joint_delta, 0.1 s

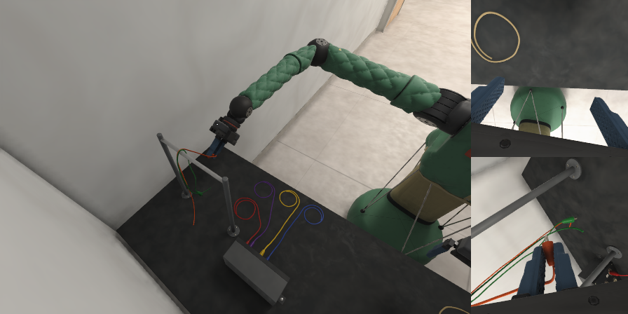R joints -44 105 42 88 101 -29 107, 890 -700 209, 84 13 -52, -54 22 -81, 13. L joints 100 36 -83 116 103 -97 82, 640 41 183, 0 0 -100, 0 -100 0, 110. Torso joints 488. Base. Camera 1134 -226 849, -37 -50 -79, -76 65 -5

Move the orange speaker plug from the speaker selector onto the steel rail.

R439549495458546530540487 L500500500500501500500500 B500500500
